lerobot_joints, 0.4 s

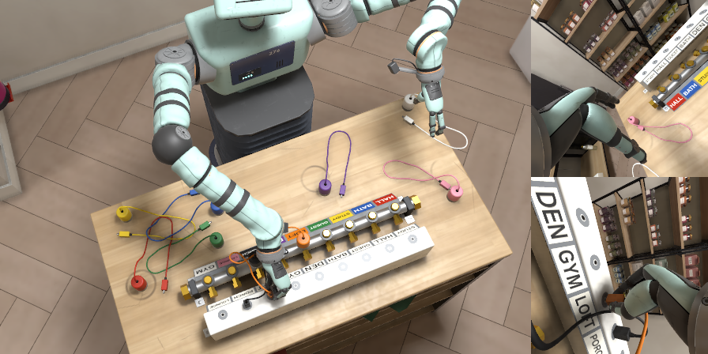R joints 118 44 -125 79 -124 50 -138, 676 -206 127, 18 -43 -89, 97 25 8, 3, tips 9 29 103, 13 50 106, 5 38 52. L joints 108 101 -75 122 117 -88 74, 440 308 279, 0 0 -100, -100 0 0, 81, tips 13 10 103, 18 -89 104, 3 -90 105. Torso joints 254. Base. Camera 969 -275 1572, -38 11 -92, 37 93 -4
{"right_j1.pos": 118.0, "right_j2.pos": 43.6, "right_j3.pos": -125.4, "right_j4.pos": 78.5, "right_j5.pos": -123.9, "right_j6.pos": 50.2, "right_j7.pos": -137.9, "right_grip.pos": 3, "right_thumb_x.pos": 8.9, "right_thumb_y.pos": 28.6, "right_thumb_z.pos": 103.4, "right_index_x.pos": 13.0, "right_index_y.pos": 50.1, "right_index_z.pos": 105.7, "right_middle_x.pos": 5.4, "right_middle_y.pos": 37.9, "right_middle_z.pos": 52.5, "left_j1.pos": 107.8, "left_j2.pos": 101.1, "left_j3.pos": -75.0, "left_j4.pos": 122.5, "left_j5.pos": 117.1, "left_j6.pos": -87.8, "left_j7.pos": 74.4, "left_grip.pos": 100, "left_thumb_x.pos": 12.7, "left_thumb_y.pos": 10.3, "left_thumb_z.pos": 103.3, "left_index_x.pos": 17.8, "left_index_y.pos": -89.0, "left_index_z.pos": 104.3, "left_middle_x.pos": 3.4, "left_middle_y.pos": -89.5, "left_middle_z.pos": 105.3, "t1.pos": 254.3, "forward.pos": 0.0, "left.pos": 0.0, "turn_left.pos": 0.0}

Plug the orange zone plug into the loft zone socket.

{"right_j1.pos": 116.6, "right_j2.pos": 43.3, "right_j3.pos": -125.5, "right_j4.pos": 78.7, "right_j5.pos": -127.1, "right_j6.pos": 49.3, "right_j7.pos": -134.2, "right_grip.pos": 0, "right_thumb_x.pos": 14.6, "right_thumb_y.pos": 47.0, "right_thumb_z.pos": 96.3, "right_index_x.pos": 17.1, "right_index_y.pos": 29.2, "right_index_z.pos": 96.3, "right_middle_x.pos": 5.4, "right_middle_y.pos": 38.0, "right_middle_z.pos": 52.5, "left_j1.pos": 107.7, "left_j2.pos": 100.6, "left_j3.pos": -75.1, "left_j4.pos": 121.9, "left_j5.pos": 117.0, "left_j6.pos": -87.9, "left_j7.pos": 74.4, "left_grip.pos": 100, "left_thumb_x.pos": 12.7, "left_thumb_y.pos": 10.3, "left_thumb_z.pos": 103.3, "left_index_x.pos": 17.8, "left_index_y.pos": -89.0, "left_index_z.pos": 104.3, "left_middle_x.pos": 3.4, "left_middle_y.pos": -89.5, "left_middle_z.pos": 105.3, "t1.pos": 253.8, "forward.pos": -0.1, "left.pos": -0.1, "turn_left.pos": 0.0}
